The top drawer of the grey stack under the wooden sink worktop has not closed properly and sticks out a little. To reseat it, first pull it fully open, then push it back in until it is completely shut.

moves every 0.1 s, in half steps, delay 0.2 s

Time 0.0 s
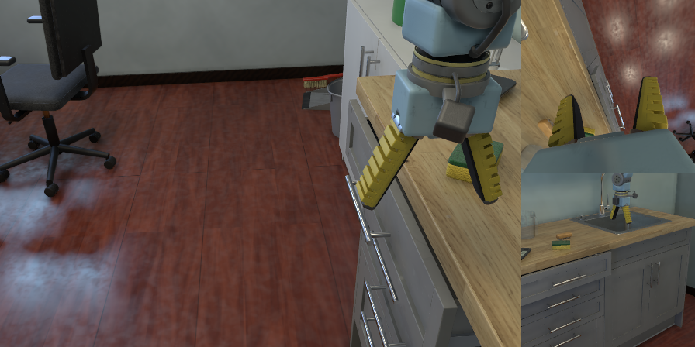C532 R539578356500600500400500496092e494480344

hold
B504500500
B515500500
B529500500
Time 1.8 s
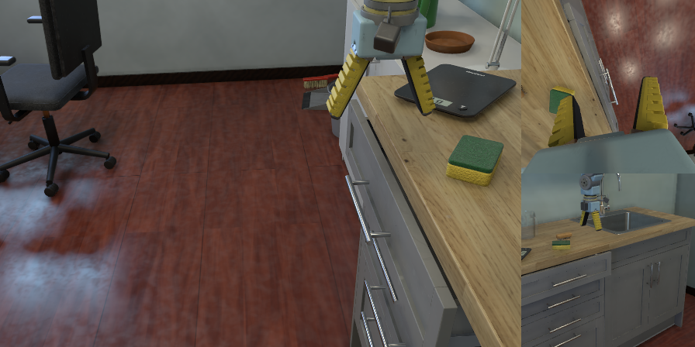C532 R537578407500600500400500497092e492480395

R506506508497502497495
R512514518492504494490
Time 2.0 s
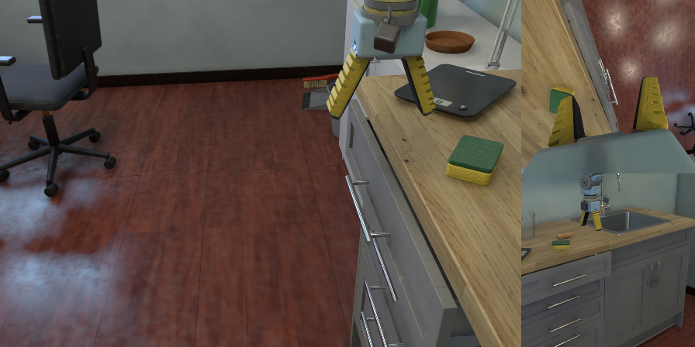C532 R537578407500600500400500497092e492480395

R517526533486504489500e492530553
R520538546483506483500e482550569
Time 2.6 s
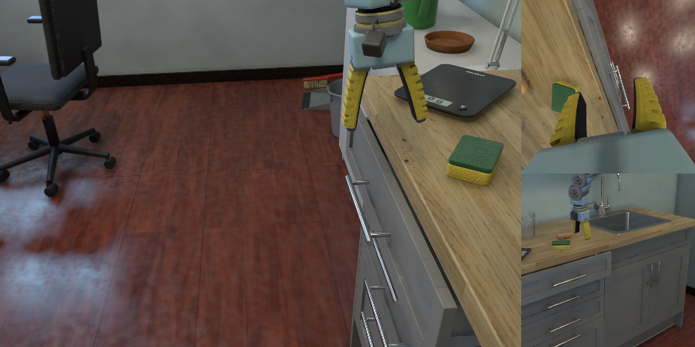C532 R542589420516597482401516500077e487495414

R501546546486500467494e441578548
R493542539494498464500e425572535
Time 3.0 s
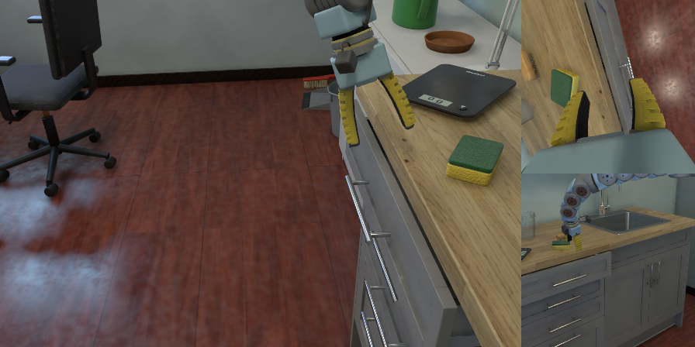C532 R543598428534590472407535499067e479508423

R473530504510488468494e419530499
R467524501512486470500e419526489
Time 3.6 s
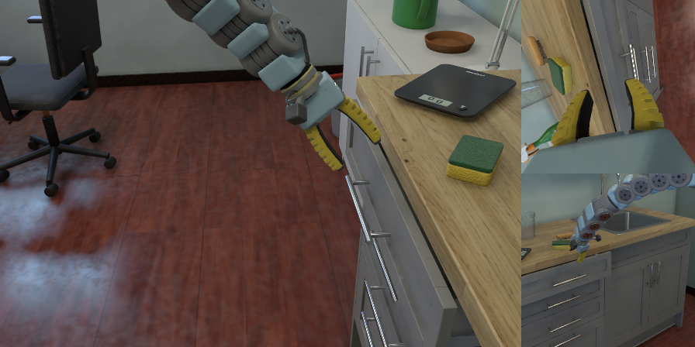C532 R534608431564576486423564494056e454521424

Re514480504
R500502500e515482503
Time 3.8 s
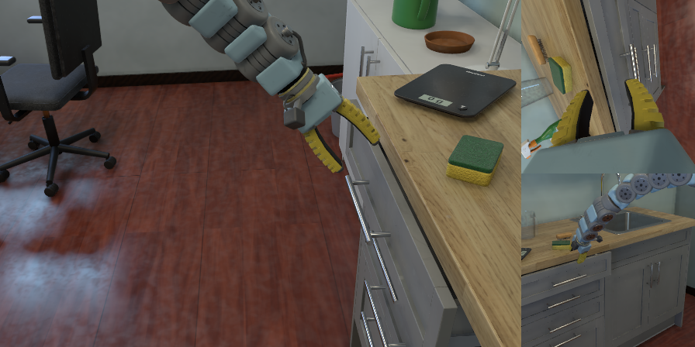C532 R535607431565575486424565494056e454519424

Re514484501
Re518484503
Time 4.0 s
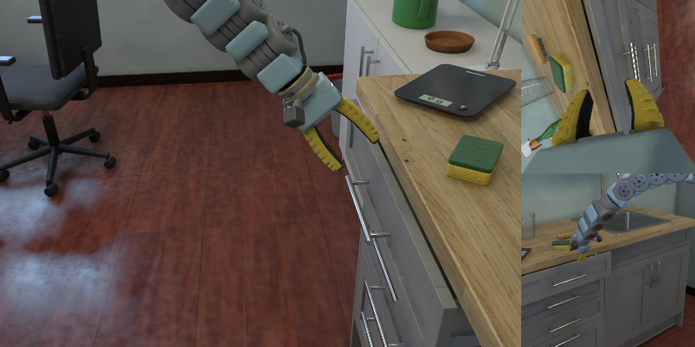C532 R534608431565575486424565494056e456518424

Re521484504
Re523484502
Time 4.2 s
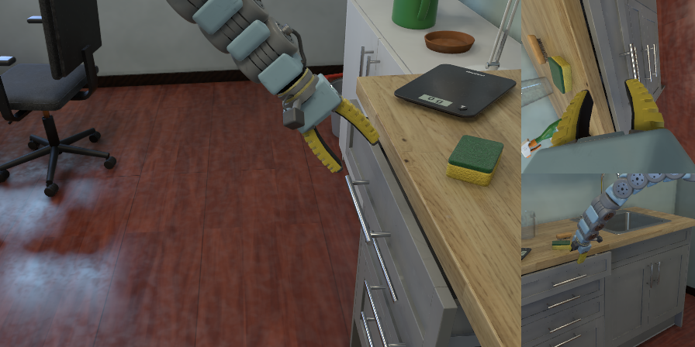C532 R534608431565575487424565494056e456517424

Re518486500
Re521484501
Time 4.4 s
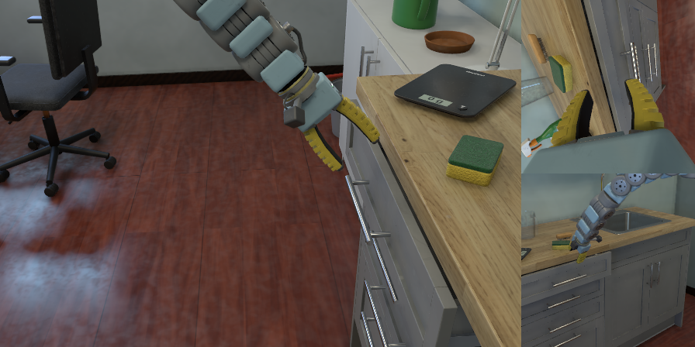C532 R534608431565575487424565494056e458516425

R494504499503498497494e505496496
R485510497506494492500e469514487
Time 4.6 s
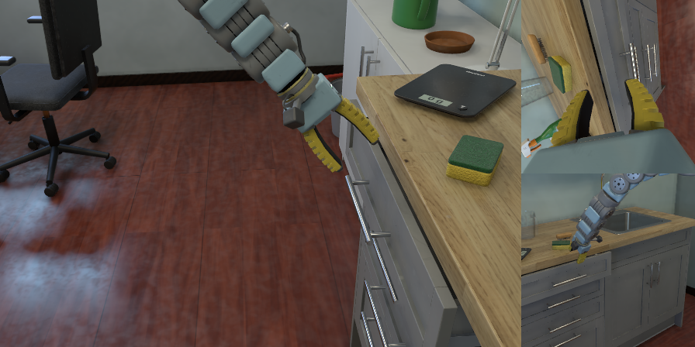C532 R534608431565575486424565493056e460514425

R475514492508490488500e445534480
R479510486509490485500e448532478
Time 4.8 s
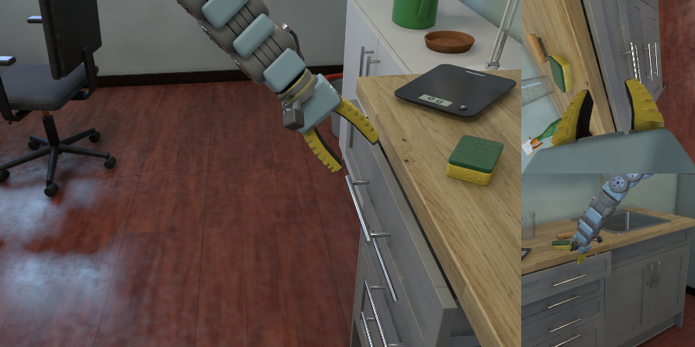C532 R533609431567573490426567494051e459515424

R485510479506494488500e475516479
R489508480504496492500e503504485
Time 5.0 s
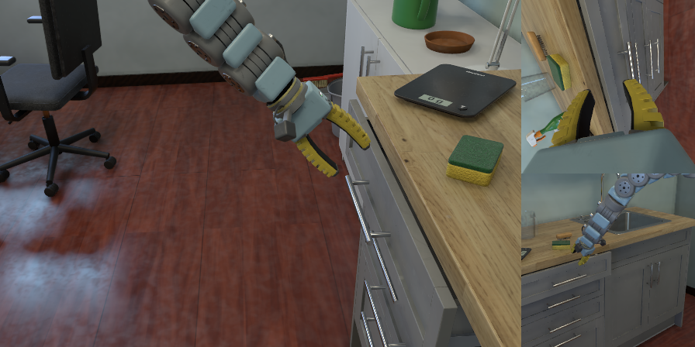C532 R531610429572570495430571493051e453518421

R491504502506494492500e515492490
R490502513509494495500e515492493
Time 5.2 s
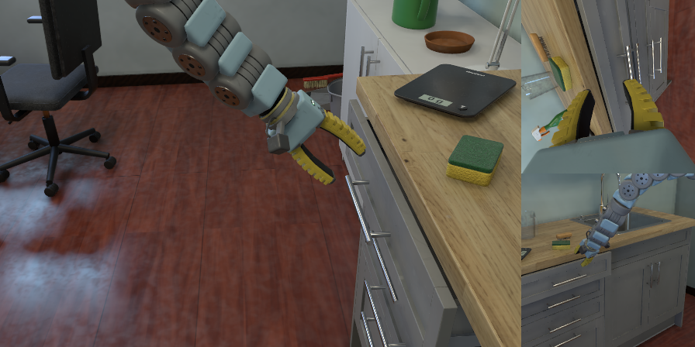C532 R529611427574567497433574493051e453519419

R495500509506496498500e506496495
R498500504e503498497
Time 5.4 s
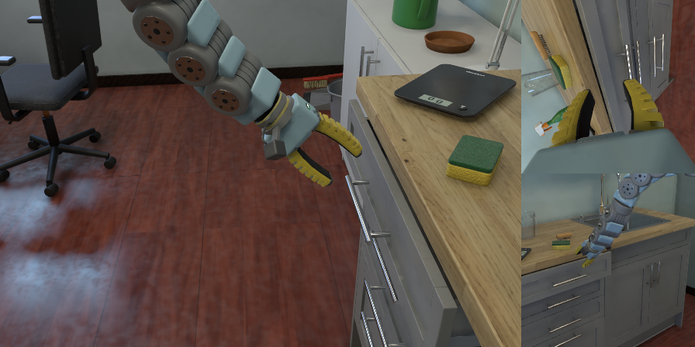C532 R528611428575566500434575494051e454518419

Re503500500
hold
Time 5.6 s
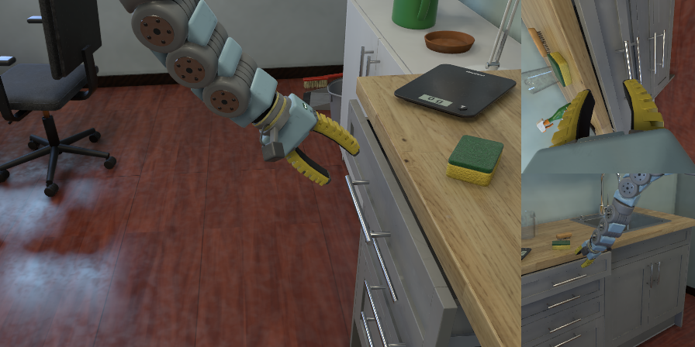C532 R528611429575566502435575494051e454518418

hold
hold
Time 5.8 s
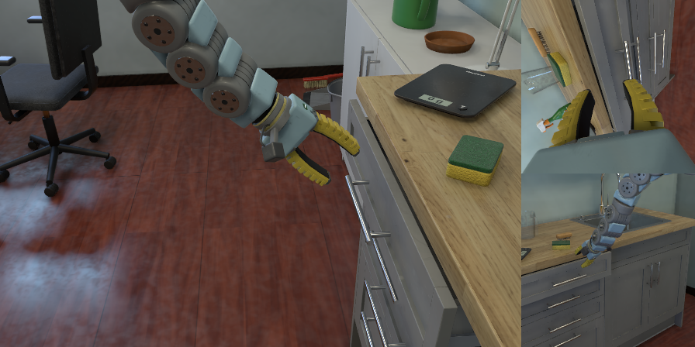C532 R528611429575566502435575494051e454518418

hold
R498510501e500510500
R500526500e500526500
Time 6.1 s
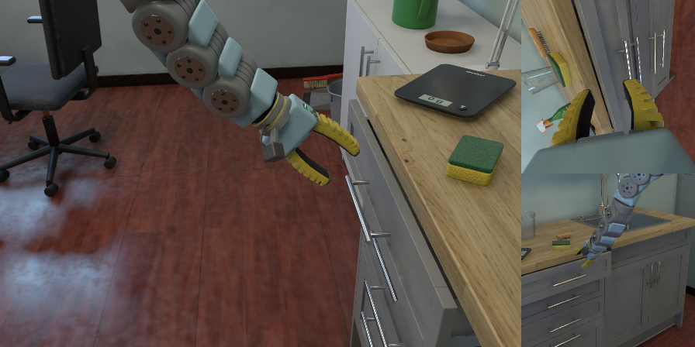C532 R528611428575566502435575494051e454518418

R499540498e500540500
R500546500e498548501
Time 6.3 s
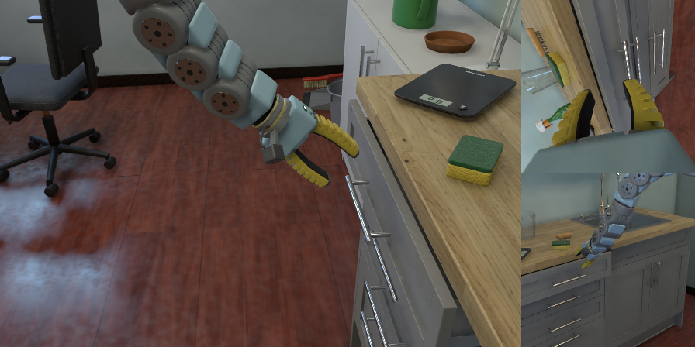C532 R528614429575566502434575494051e454521418

R500548500e498550501
R500544500e500544500
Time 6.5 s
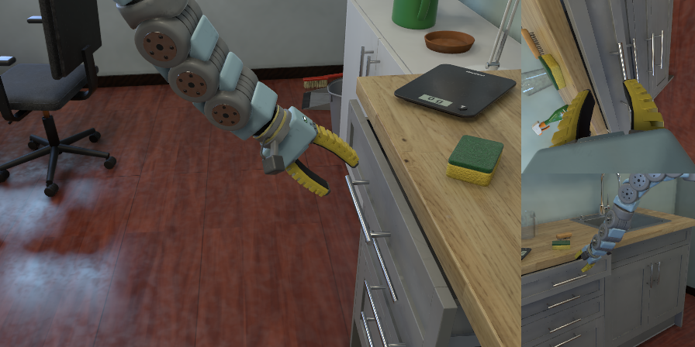C532 R528620428575566502434575494051e454526419

R500532500e503532497
R500514500e502514496
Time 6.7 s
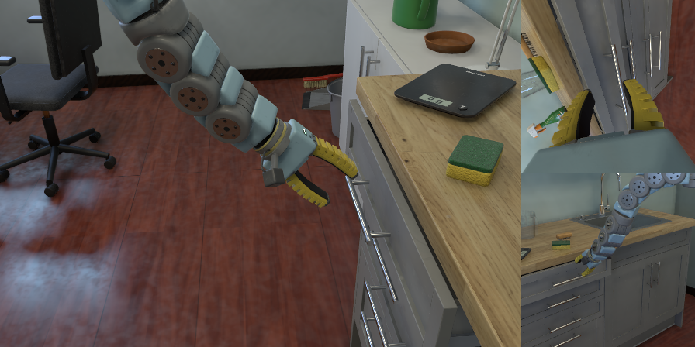C532 R528625428575566502435575494051e454531419

Re502502499
hold
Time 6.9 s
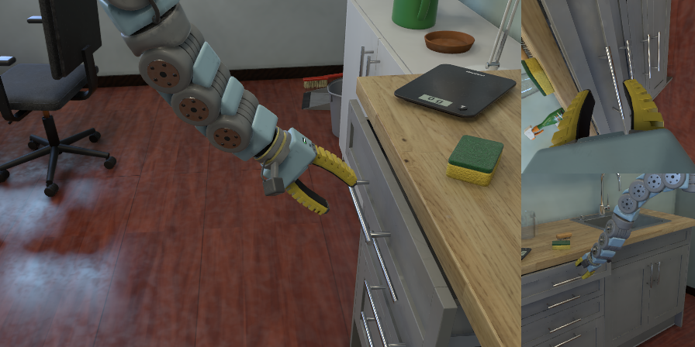C532 R528626428575566502435575494051e454533418

hold
hold
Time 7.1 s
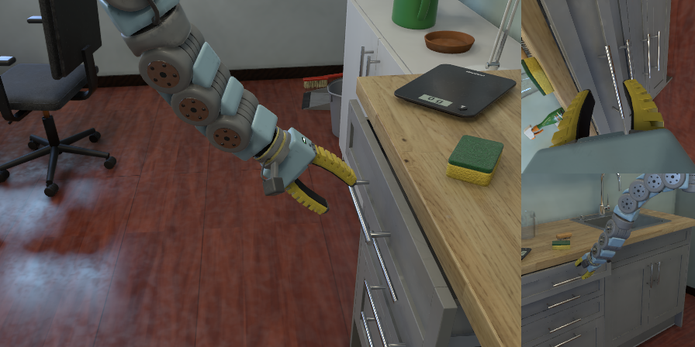C532 R528626429575566502435575494051e454533418

R513516503502500493500
R525532503503498485500
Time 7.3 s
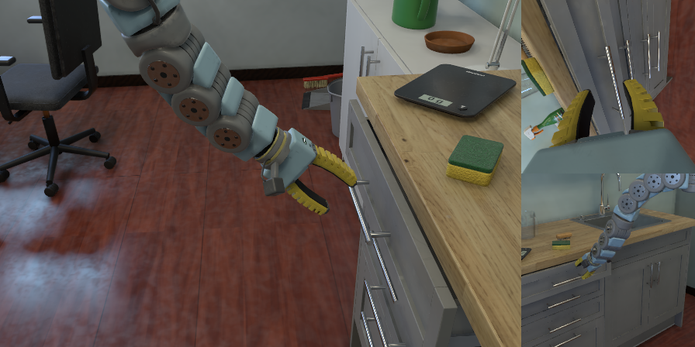C532 R528626428575566502435575494051e455533418

R531542500503498482500
R537546504506498482495
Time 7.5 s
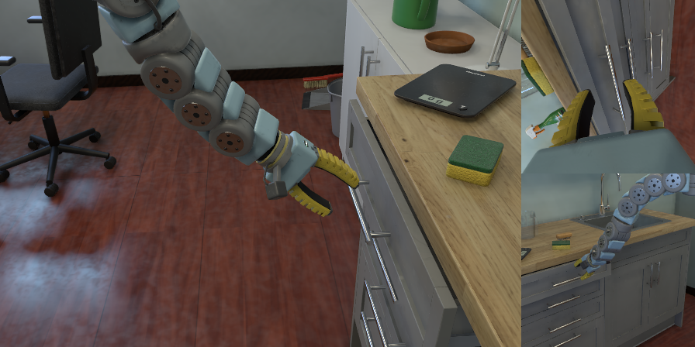C532 R530630429579562503439579495051e452540420

R537546504506498485500
R535542502504498486493
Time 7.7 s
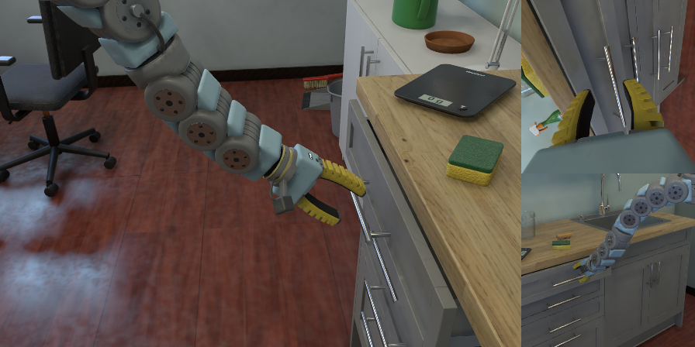C532 R535635429583556504444583496048e451550420

R531532503502498490500
R524522501503498495460
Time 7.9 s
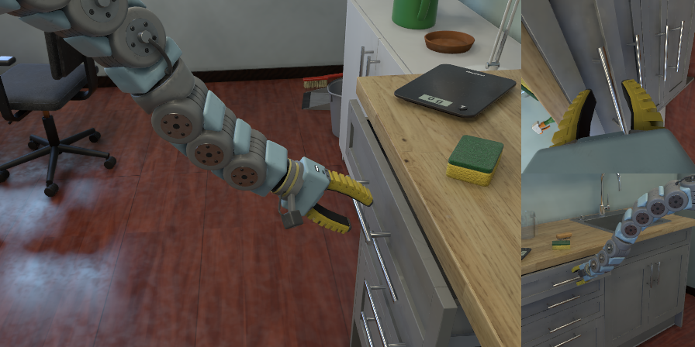C532 R538638429585553505447585497044e452554419

R515514503503500497460
R510508500500500500467
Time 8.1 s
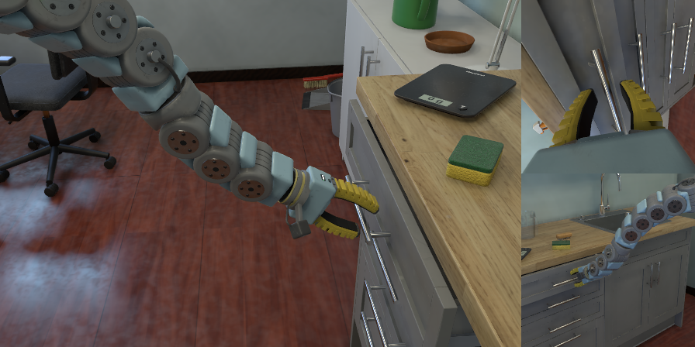C532 R541641430586550506450586497039e453561418

R507502502500498500500
hold
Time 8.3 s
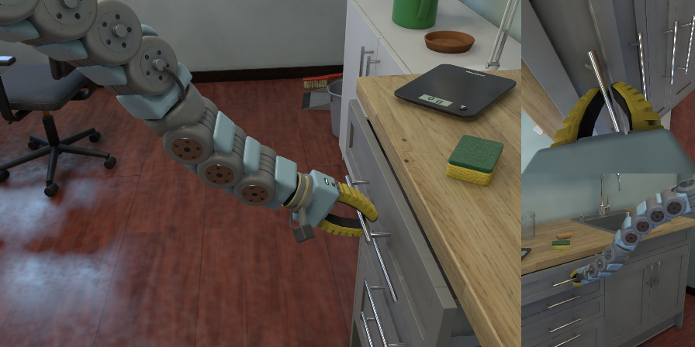C532 R543643430586550505450587498002e455563417

hold
R487500500
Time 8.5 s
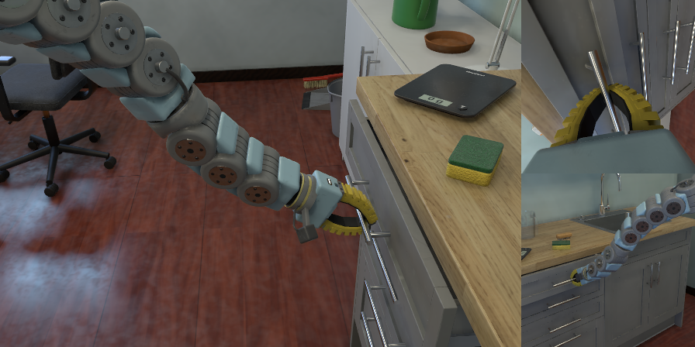C532 R543643430586550506450587498000e455564416

R472500500e482492510
R450500499
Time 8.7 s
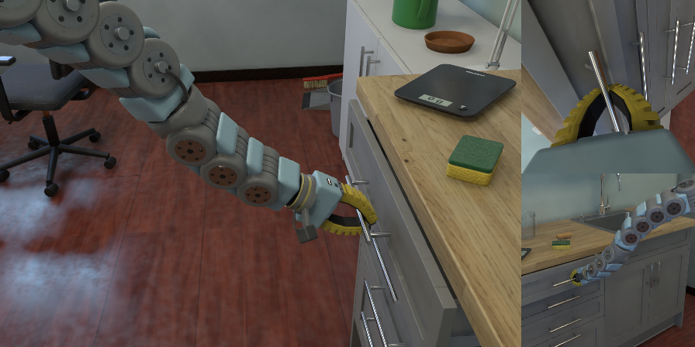C532 R543643430586550506450587498000e455564416

R436500498
R421500498
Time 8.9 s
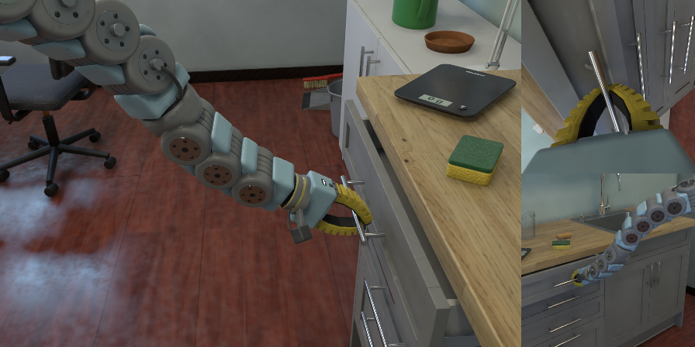C532 R538643430587550506451587498000e451563418

R412500497e442482524
R415502497
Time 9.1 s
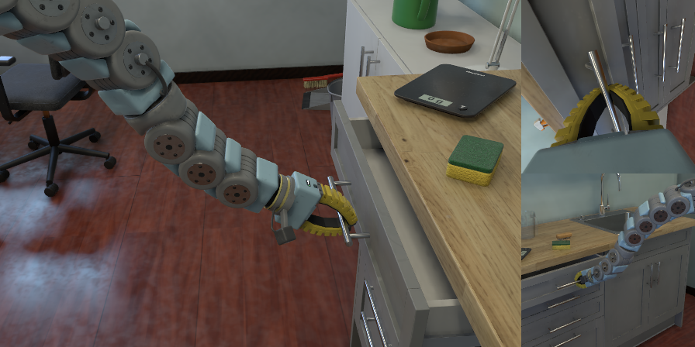C532 R530643429587550506450587498000e445561419

R425500497
R429500496e442492511
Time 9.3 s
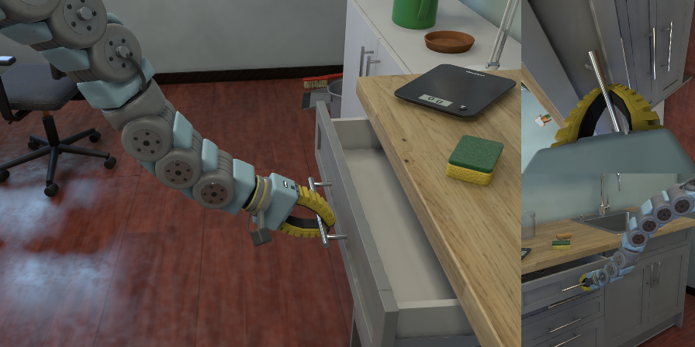C532 R522643429587549507451587498000e442560421

R432502496e427504503
R431502497
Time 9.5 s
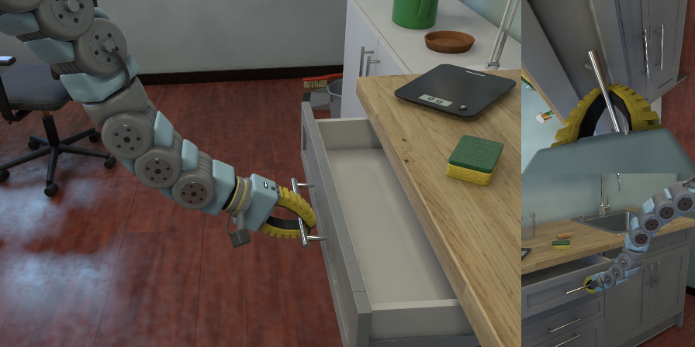C532 R515643429586550506450587498000e436559423

R429502496e415510494
R427502495e403514486
